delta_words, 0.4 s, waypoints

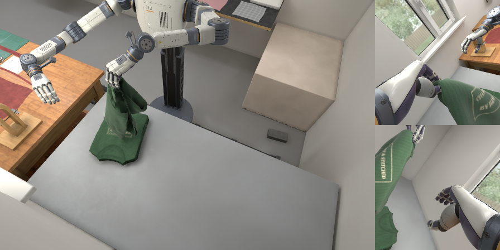R -605 900 714, 39 77 -50, 48 -64 -61, 61, tips 15 9 124, 21 84 125, 4 85 125, -13 85 122, -28 87 109. L -291 753 698, -29 94 -19, 77 34 53, 2, tips 15 -35 126, 22 -52 126, 4 -52 127, -13 -47 122, -28 -49 109. Base. Camera 1299, 3 84 54, 100 -4 0

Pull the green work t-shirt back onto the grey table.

R up 2 tipaway 0 close 1t500499500i500501500m500500500r499500501l500500500 L up 2 tipaway 0 close 2t505453474i495528486m502515492r500501500l500500500 B500500500
